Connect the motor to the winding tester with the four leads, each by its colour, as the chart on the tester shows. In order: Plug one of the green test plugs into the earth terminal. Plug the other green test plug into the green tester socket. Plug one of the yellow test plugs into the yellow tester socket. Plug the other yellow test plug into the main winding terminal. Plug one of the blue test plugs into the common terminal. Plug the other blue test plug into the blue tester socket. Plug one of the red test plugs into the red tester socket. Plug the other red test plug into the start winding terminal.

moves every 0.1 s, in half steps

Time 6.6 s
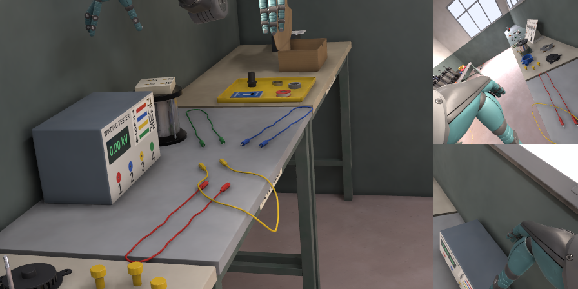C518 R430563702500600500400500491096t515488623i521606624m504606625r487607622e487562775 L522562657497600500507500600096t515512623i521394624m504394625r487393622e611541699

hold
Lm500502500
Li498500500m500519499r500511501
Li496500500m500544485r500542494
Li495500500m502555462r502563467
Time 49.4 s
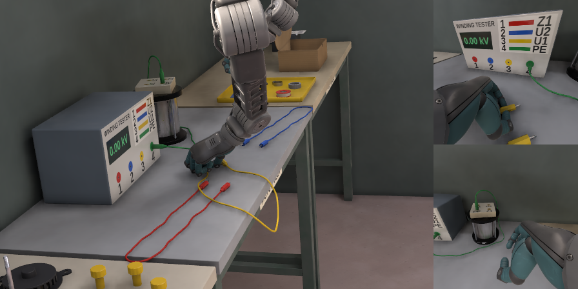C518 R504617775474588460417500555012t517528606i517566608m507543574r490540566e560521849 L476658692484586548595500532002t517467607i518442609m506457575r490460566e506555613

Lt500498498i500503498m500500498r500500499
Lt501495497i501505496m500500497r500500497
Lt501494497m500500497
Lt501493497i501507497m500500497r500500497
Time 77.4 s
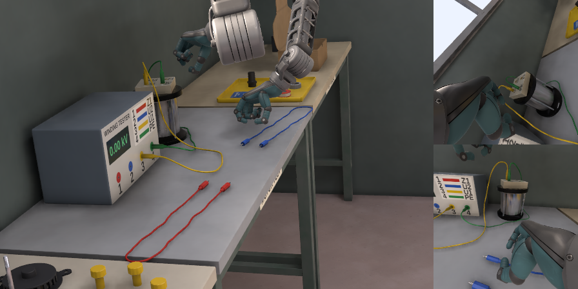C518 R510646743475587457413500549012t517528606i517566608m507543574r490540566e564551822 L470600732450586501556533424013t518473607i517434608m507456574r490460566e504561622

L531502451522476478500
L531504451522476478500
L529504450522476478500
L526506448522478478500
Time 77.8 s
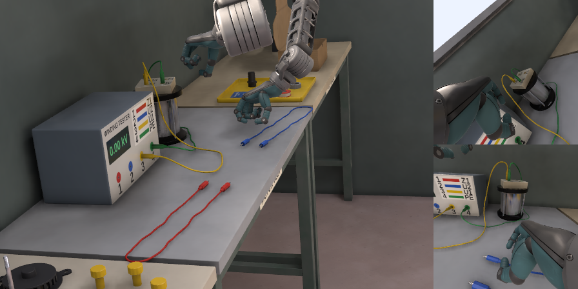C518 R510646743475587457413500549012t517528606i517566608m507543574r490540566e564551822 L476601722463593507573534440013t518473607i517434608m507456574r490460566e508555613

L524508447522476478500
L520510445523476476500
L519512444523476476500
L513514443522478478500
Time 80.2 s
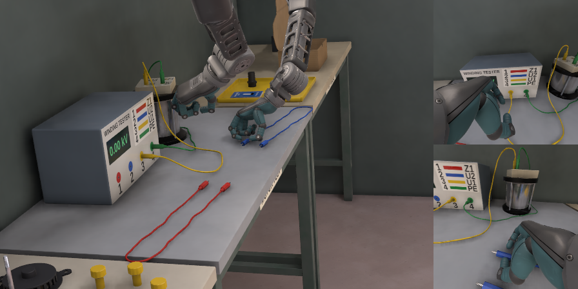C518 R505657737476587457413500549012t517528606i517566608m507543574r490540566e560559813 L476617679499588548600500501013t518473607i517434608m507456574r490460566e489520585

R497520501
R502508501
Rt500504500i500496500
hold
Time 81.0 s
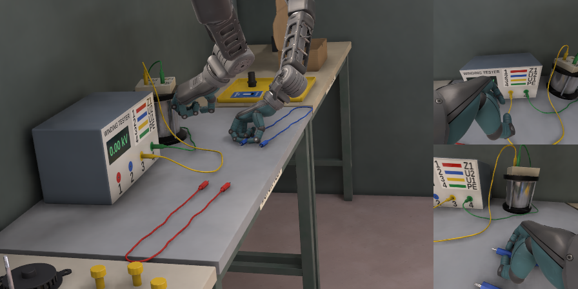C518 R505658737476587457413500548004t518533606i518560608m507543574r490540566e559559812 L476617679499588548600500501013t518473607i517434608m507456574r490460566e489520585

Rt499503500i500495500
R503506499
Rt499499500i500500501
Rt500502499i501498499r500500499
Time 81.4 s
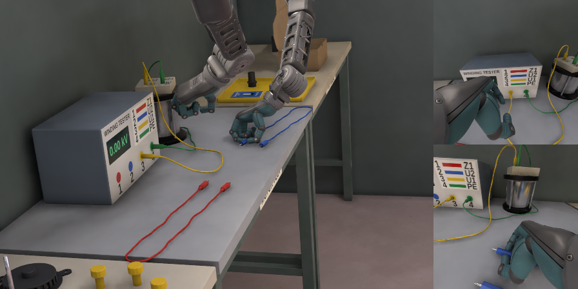C518 R505658737476587457413500548003t518533606i518558607m507543574r490540566e559559812 L475617679499588548600500501013t518473607i517434608m507456574r490460566e489520585

Rt500505498i501495498m500500497r500500497
Rt500507497i501494497
Rm500500497r500500497
Ri501494498m500500497r500500497
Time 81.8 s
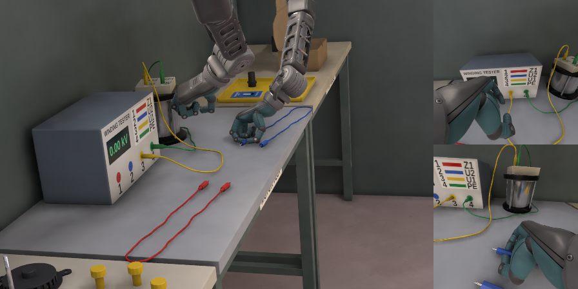C518 R505659737476587457413500548001t519535605i519557606m507543570r490540563e559559812 L475617679499588548600500501013t518473607i517434608m507456574r490460566e489520585

Rm500500497
Rm500500497r500500497
hold
Rm500500497r500501497
R503488499t500509496i501491496m500500497
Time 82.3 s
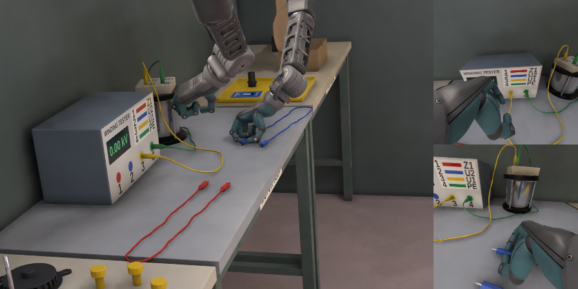C518 R505659737476587457413500549001t519535605i519557607m507543567r490541559e559559812 L476617679499588548600500501013t518473607i517434608m507456574r490460566e489520585

R503464499501498503500t500510495i501490495r500501498
R500444500505492507500t501510496i502491496m500501498r500501498
R497440505512484511500t501506498i501494498e501480533
R495448504518476517500t501505498i501495498r500501499
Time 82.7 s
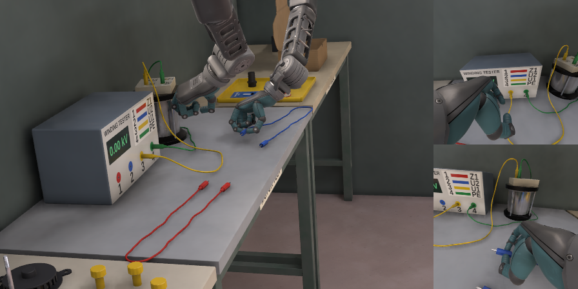C518 R505650738475588459410495544001t518535606i520557608m507544564r490542556e561556817 L476617679500588548600500501013t518473607i517434608m507456574r490460566e489520585

R494458506520472521500m500501499
R497464505522472522500
R497466505522472522500
R495466504520472521500
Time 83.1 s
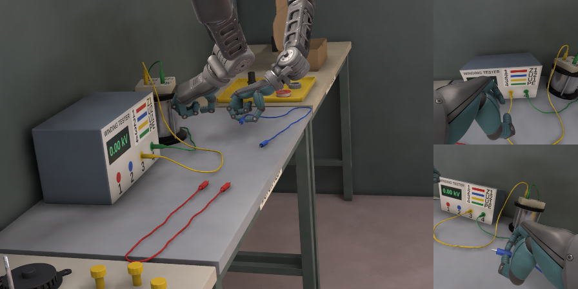C518 R504642739469589467406476523002t518534606i519557608m507545563r490543556e560553822 L476617679500588548600500501013t518473607i517434608m507456574r490460566e489520585

R494468506520472521500
R496468507520472521500
R496468507522472522500
R496468507522472522500
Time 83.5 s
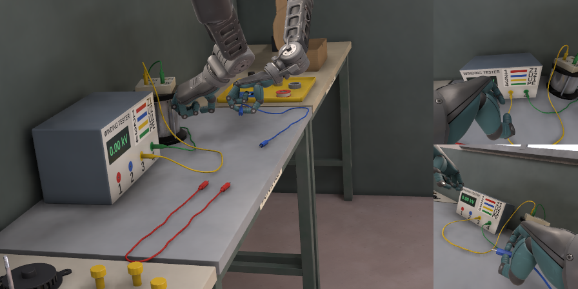C518 R503635741462589474408461500002t518534606i519557608m507545563r490543556e559550827 L476617679499588548600500501013t518473607i517434608m507456574r490460566e489520585

R496468507522470522500
R497468505520470521500
R496468507520472521500
R494468506520472521500
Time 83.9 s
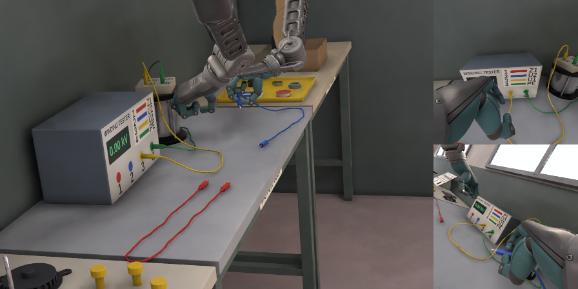C518 R502628742454586478417449476002t518534606i519557608m507545563r490543556e557547832 L476617679499588548600500501013t518473607i517434608m507456574r490460566e489520585

R493468508520472521500
R492468509520472521500
R491468508522472522500
R490470510522472522500
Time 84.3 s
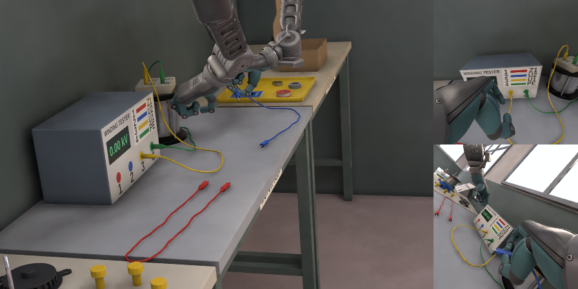C518 R500622744445582481432444452002t518534606i519557608m507545563r490543556e555542837 L476617679499588548600500501013t518473607i517434608m507456574r490460566e489520585

R487470511520472521500
R484470512521472519500
R481470512521472519500
R479472513520472521500
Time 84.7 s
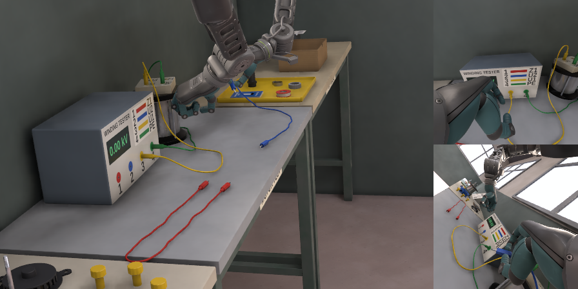C518 R497615746438576482452444433002t518534606i519557608m507545563r490543556e553537843 L476617679499588548600500501013t518473607i517434608m507456574r490460566e489520585

R477472516522472522500
R472472516522472522500
R467472518520472521500
R462474522520470521500
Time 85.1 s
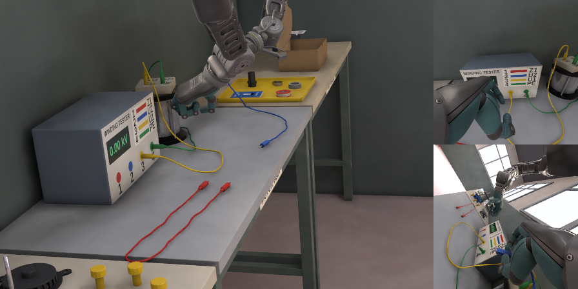C518 R491610749431569480475450417002t518534606i519557608m507545563r490543556e549531848 L476617679499588548600500501013t518473607i517434608m507456574r490460566e489520585

R456474523520470521500
R451476525520472521500
R445476526520472521500
R436478530522472522500
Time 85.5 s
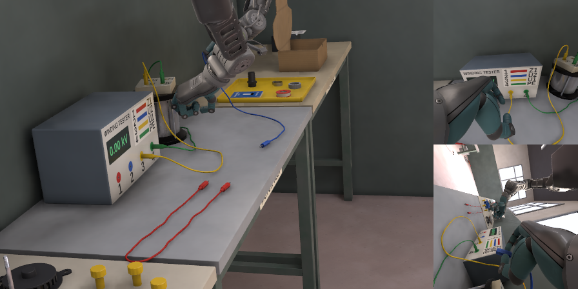C518 R481605754426562475499461408002t518534606i519557608m507545563r490543556e544525853 L476617679499588548600500501013t518473607i517434608m507456574r490460566e489520585

R426480536522472522500
R413482538520472521500
R404482541520472521500
R404484541521474519500
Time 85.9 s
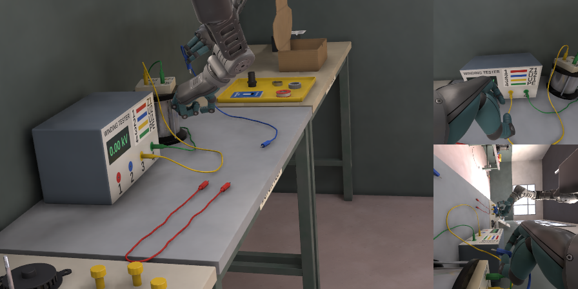C518 R465601762423555468522477405002t518534606i519557608m507545563r490543556e533519856 L476617679499588548600500501013t518473607i517434608m507456574r490460566e490520585

R416486537518478517500
R429490531515482514500
R427492529514480515500
R415490534516478516500
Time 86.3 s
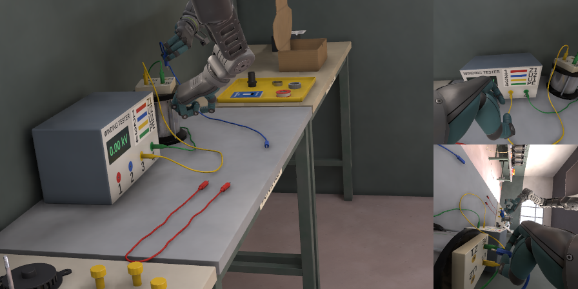C518 R449598768422550463538491408002t518534606i519557608m507545563r490543556e519513858 L476617679499588548600500501013t518473607i517434608m507456574r490460566e489520585

R415500531516480516500t500505499i501494497e400460488
R435522516511488509500e416484481
R463534499e442506480
R484524495502498501500
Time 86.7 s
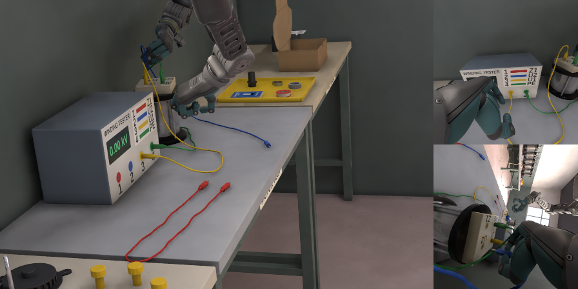C518 R436601772422548459547501412002t518534607i519557608m507545563r490543556e503509855 L475617679499588548600500501013t518473607i517434608m507456574r490460566e489520585

Rt500507497
hold
hold
hold
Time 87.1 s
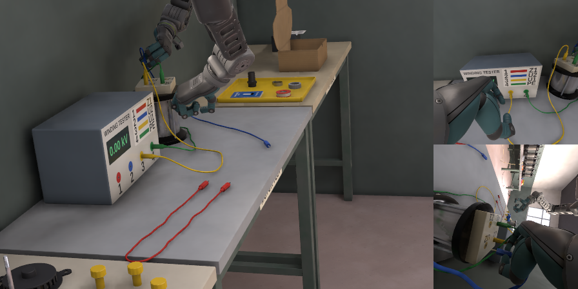C518 R436602772422547459548501412002t517534607i519557608m507545563r490543556e501509855 L476617679500588548600500501013t518473607i517434608m507456574r490460566e489520585

hold
hold
hold
R504508500499500497500
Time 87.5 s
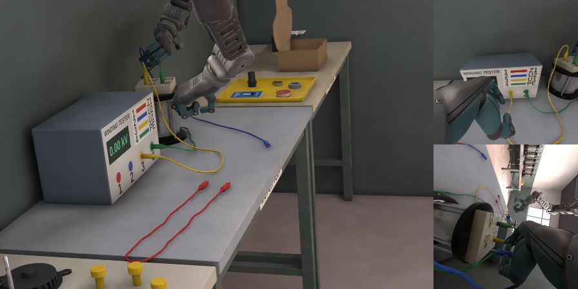C518 R436602772422547459547501412002t517534607i519557608m507545563r490543556e501509855 L476617679499588548600500501013t518473607i517434608m507456574r490460566e489520585

R510514503499500495500
R508516502499500495500
R503514502t501507496i501494497
R500512500t501509495i501492496
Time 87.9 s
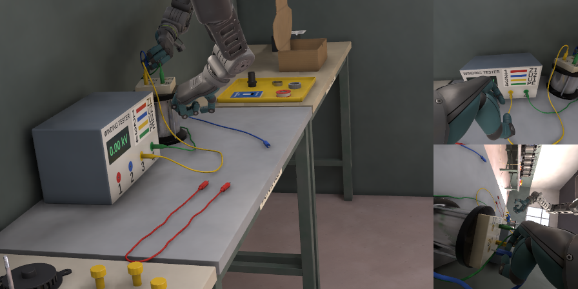C518 R437605772424549458547499412002t517534607i518557608m507545563r490543556e501510854 L476617679499588548600500501013t518473607i517434608m507456574r490460566e489520585

R500510500t501510495i502491495
R500508500t501508496i502492496
R500506500t501506497i501495497
R500504500i501494497
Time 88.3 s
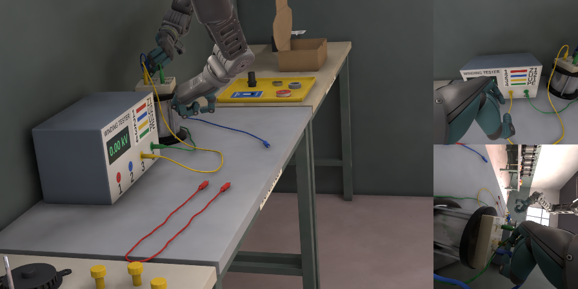C518 R437607772424549458547499412001t517535606i519557608m507545563r490543556e500511854 L476617679499588548600500501013t518473607i517434608m507456574r490460566e489520585

Rt501508496i501493496
Rt501509496i501492496
Rt501510495i501491495
Rt501511494i502490494
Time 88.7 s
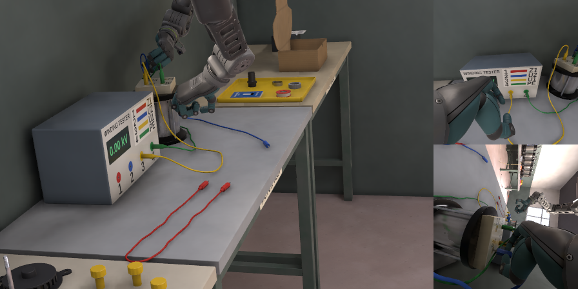C518 R437607772424549458547499412001t517535606i518557608m507545563r490543556e500511853 L476617679499588548600500501013t518473607i517434608m507456574r490460566e489520585

Rt502512494i503489494
R503506499t503519489i504483489m500500501r500500501
R503514502t504526482i503476481
R503522506
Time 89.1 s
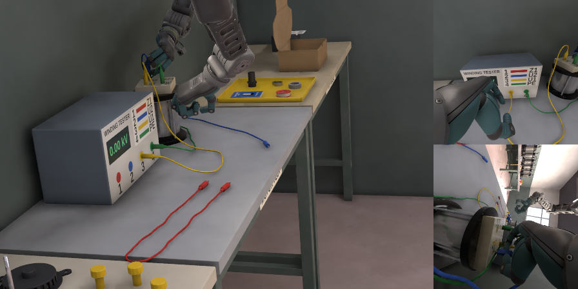C518 R437608772424549458547499412000t515536606i520557609m507545563r490543556e500512853 L475617679499588548600500501013t518473607i517434608m507456574r490460566e489520585

R503526502t506526482i504475480r500500499
R506526501i506475480m500500499
R509528501
R511528502
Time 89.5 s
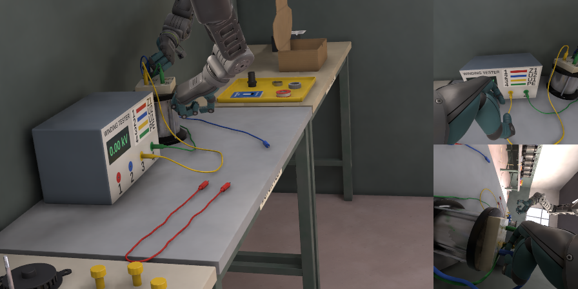C518 R437610773423549458548499412000t512537605i518557608m507545563r490543556e500514852 L475617679499588548600500501013t518473607i517434608m507456574r490460566e490520585

hold
R511522502
hold
hold
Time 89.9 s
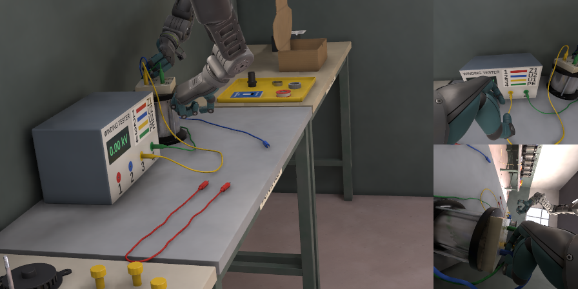C518 R437611773424549458548499412000t512537605i518558608m507545563r490543556e499514852 L475617679499588548600500501013t518473607i517434608m507456574r490460566e490520585

hold
hold
R509518501
R506520501
R503520502
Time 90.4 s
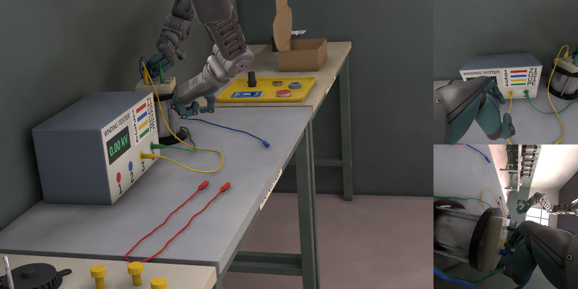C518 R437611773424549458548498412000t512537605i518558608m507545563r490543556e499514852 L475617679499588548600500501013t518473607i517434608m507456574r490460566e489520585

R502520504503502499500
R501518505
R503518506
R506516506
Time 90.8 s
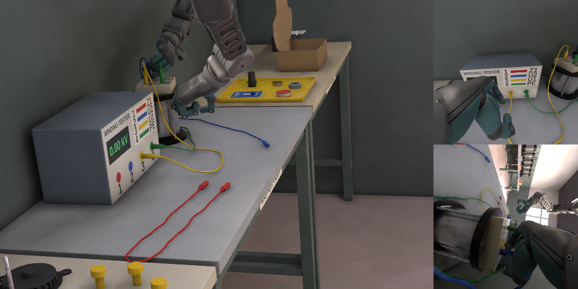C518 R437611773424549458547498412000t512537605i518558608m507545563r490543556e499514852 L475617679499588548600500501013t518473607i517434608m507456574r490460566e489520585

R509516505
R507516504
R505516503
hold
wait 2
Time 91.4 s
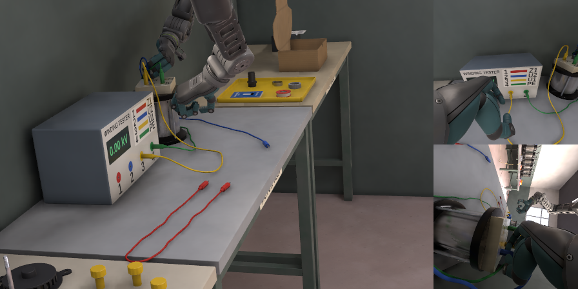C518 R437611773424549458547498412000t512537605i518558608m507545563r490543556e499514852 L475617679499588548600500501013t518473607i517434608m507456574r490460566e489520585

R503504502
R500494500
R500494500
hold
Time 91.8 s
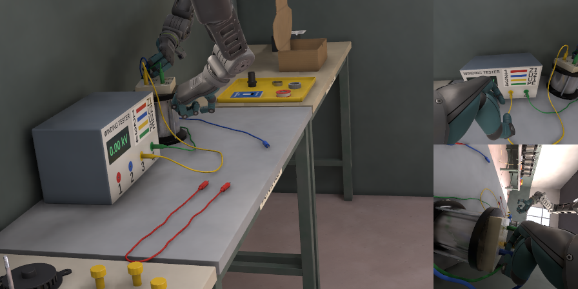C518 R437611773424550459547499412000t514537605i518558608m507545563r490543556e499513852 L476617679499588548600500501013t518473607i517434608m507456574r490460566e489520585

Rt506518489i504481486m500499503r500499502
Rt504504498i501496495m500498507r500498506
Rt504493502i499507499m500499507r500496507
Rt503490502i498509499m500499508r500498507
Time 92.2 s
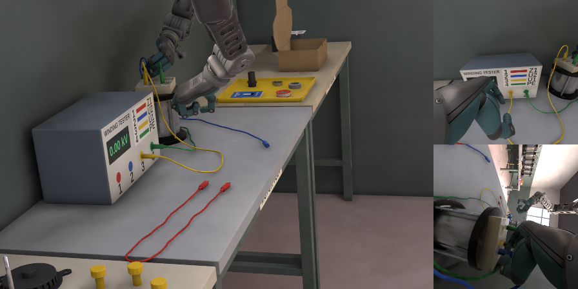C518 R437610773423549459547499412004t517533606i518561607m507543569r490539562e499513852 L476617679500588548600500501013t518473607i517434608m507456574r490460566e489520585

R500500500t503490503i499509501m500500503r500500505
Rt500495500i499504501m499500504
Rt500500499
Ri500499500
hold
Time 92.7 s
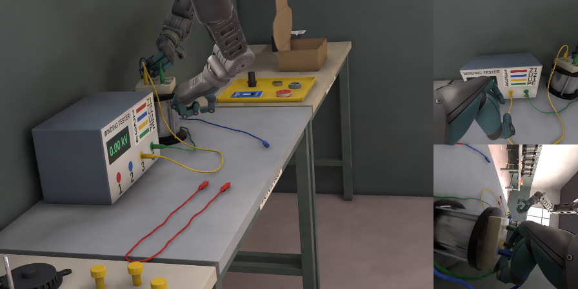C518 R437610773423549459547499412012t518528607i517567608m506543574r490540566e499513853 L476617679499588548600500501013t518473607i517434608m507456574r490460566e489520585

hold
R522492513
R549482524499502497500m501501501
R572470523496508491500
R582464511493514484500e582474529
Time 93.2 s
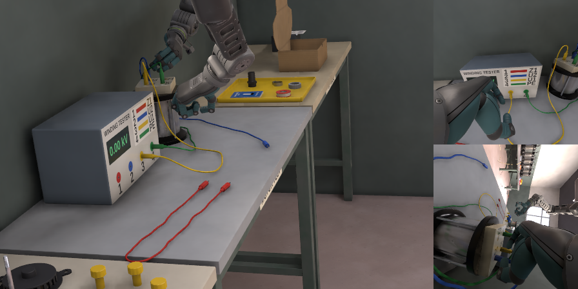C518 R445607776424551460545497411012t518528607i517566608m507544575r490540566e506509856 L476617679500588548600500501013t518473607i517434608m507456574r490460566e489520585

R587460497488520477500
R590458492486524473500m499500500
R588458491487526471500
R586460492487528471500
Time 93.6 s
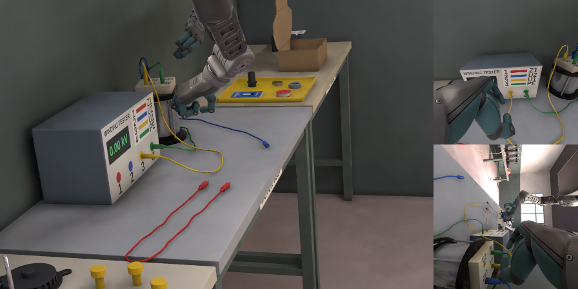C518 R463599776428561467528483406012t518528607i517566608m506544575r490540566e525504860 L475617679500588548600500501013t518473607i517434608m507456574r490460566e489520585

R581470492487526471500
R574478492485526470500
R567488493485526470500
R561496494487526471500
